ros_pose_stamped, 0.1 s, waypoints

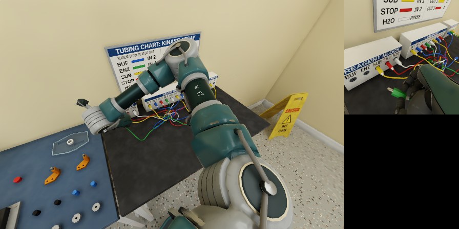R 555 -189 114, 36 12 -92, 17 -98 -6, 1, tips 18 35 107, 19 57 107, 6 45 63, -11 43 55, -22 42 51. Base. Head -49 46. Camera 106 -65 595, 45 -52 -72, -76 -65 0
pose: {position: {x: 0.5548, y: -0.1891, z: 0.1138}, orientation: {x: -0.978, y: -0.079, z: -0.189, w: 0.047}}
gripper: {position: 0.0013}
thumb: {thumb_x: 0.0176, thumb_y: 0.0349, thumb_z: 0.1067}
index: {index_x: 0.0185, index_y: 0.0572, index_z: 0.1068}
middle: {middle_x: 0.0062, middle_y: 0.0452, middle_z: 0.0625}
ring: {ring_x: -0.0106, ring_y: 0.0432, ring_z: 0.0554}
little: {little_x: -0.0222, little_y: 0.0417, little_z: 0.0508}
base: {forward: 0.0000, left: 0.0000, turn_left: 0.000}
head: {pan: -0.858, tilt: 0.803}

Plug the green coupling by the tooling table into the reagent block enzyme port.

pose: {position: {x: 0.5790, y: -0.1931, z: 0.0839}, orientation: {x: -0.974, y: 0.049, z: -0.208, w: -0.068}}
gripper: {position: 0.0000}
thumb: {thumb_x: 0.0184, thumb_y: 0.0453, thumb_z: 0.1008}
index: {index_x: 0.0199, index_y: 0.0484, index_z: 0.1021}
middle: {middle_x: 0.0062, middle_y: 0.0453, middle_z: 0.0629}
ring: {ring_x: -0.0108, ring_y: 0.0429, ring_z: 0.0554}
little: {little_x: -0.0217, little_y: 0.0417, little_z: 0.0512}
base: {forward: 0.0005, left: -0.0002, turn_left: 0.001}
head: {pan: -0.842, tilt: 0.803}
